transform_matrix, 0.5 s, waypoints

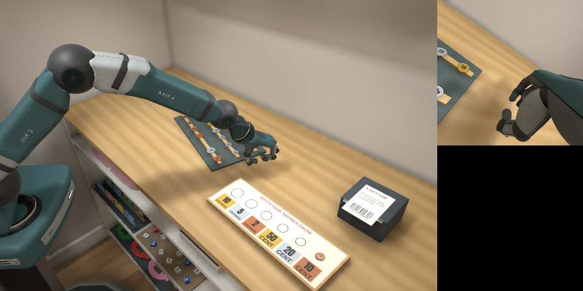R 696 211 41, 0 0 -100, 95 30 0, 10, tips 18 29 106, 18 65 108, 6 44 74. Camera 605 -563 694, -3 80 -60, 100 0 -6
matrix: -0.300 0.954 0.002 0.696 0.954 0.300 -0.004 0.211 -0.005 0.001 -1.000 0.041; gripper: 0.010; thumb: 0.018 0.029 0.106; index: 0.018 0.065 0.108; middle: 0.006 0.044 0.074

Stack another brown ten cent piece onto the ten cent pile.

matrix: -0.551 0.835 0.001 0.635 0.835 0.551 0.000 0.397 -0.001 0.001 -1.000 0.040
